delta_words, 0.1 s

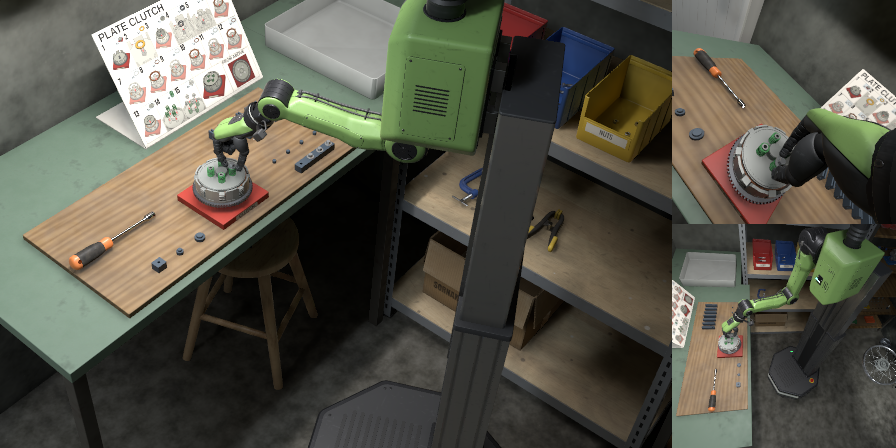R -184 1346 1608, 0 100 0, -93 0 36, 10, tips 16 30 125, 15 63 126, 7 45 76, -10 41 68. Base. Camera 2317, 3 69 73, 100 -4 0

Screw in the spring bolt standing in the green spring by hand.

R right 0 open 3t493498500i506501500m500500500r500500499
